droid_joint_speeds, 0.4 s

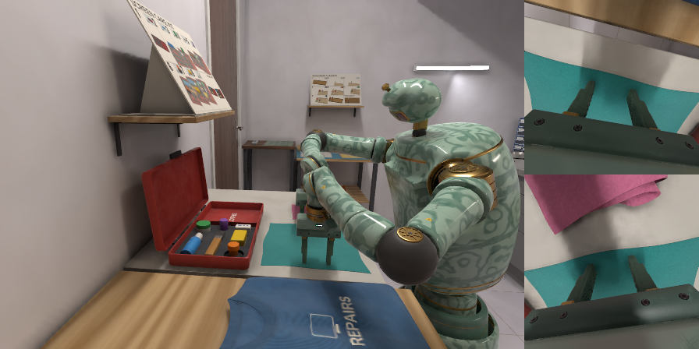R joints 115 17 -99 109 124 -98 31, 461 -21 14, 0 -2 -100, -100 1 0, 52. L joints 91 52 -72 125 128 -125 24, 460 212 15, 0 1 -100, 100 -1 0, 52. Torso joints 156. Base. Camera 533 934 427, 10 -96 -24, -99 -10 1

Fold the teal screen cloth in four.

[-0.01, 0.00, 0.00, -0.01, -0.01, 0.00, -0.01, 0.53, -0.03, 0.00, 0.00, -0.01, -0.04, 0.01, -0.02, 0.52, -0.001, 0.000, 0.000, 0.000]
